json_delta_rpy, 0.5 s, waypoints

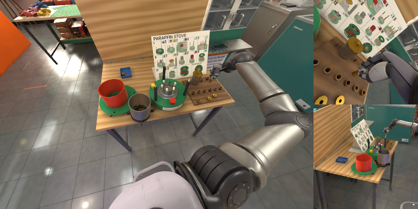R 462 -547 118, 0 0 -100, 95 -31 0, 2, tips 13 31 104, 20 44 105, 4 47 105, -8 35 48. Base. Head -22 55. Camera 117 -30 561, 53 -21 -82, -38 -93 0

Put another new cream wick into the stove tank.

{"arm": {"position": {"x": 49.7, "y": 133.3, "z": 36.9}, "rotation": {"roll": 0.5, "pitch": -0.3, "yaw": 2.8}, "grip": 0.00, "thumb": {"thumb_x": 1.0, "thumb_y": 12.4, "thumb_z": -4.1}, "index": {"index_x": -2.2, "index_y": -5.7, "index_z": -2.9}, "middle": {"middle_x": 0.2, "middle_y": -7.8, "middle_z": -3.9}, "ring": {"ring_x": 0.0, "ring_y": 0.2, "ring_z": -0.2}}, "base": {"forward": 0.0, "left": 0.1, "turn_left": 0.0}, "head": {"pan": 0.1, "tilt": 0.0}}
